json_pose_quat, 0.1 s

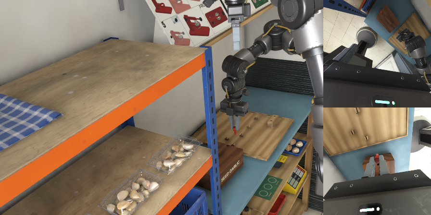R 518 -254 1001, 0 0 -100, -99 12 0, 13. L 426 -42 1463, 0 0 -100, 34 -94 0, 110. Base. Camera 53 1015 1811, 49 -75 -45, -86 -49 -12
{"right": {"position": [0.518, -0.254, 1.001], "rotation": [0.003, 0.662, -0.749, 0.000], "gripper": 0.013}, "left": {"position": [0.426, -0.042, 1.463], "rotation": [0.000, 0.985, 0.173, 0.001], "gripper": 0.110}, "base": [0.000, 0.000, 0.000]}

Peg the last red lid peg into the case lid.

{"right": {"position": [0.531, -0.208, 0.992], "rotation": [0.001, 0.662, -0.749, 0.000], "gripper": 0.000}, "left": {"position": [0.426, -0.043, 1.463]}}
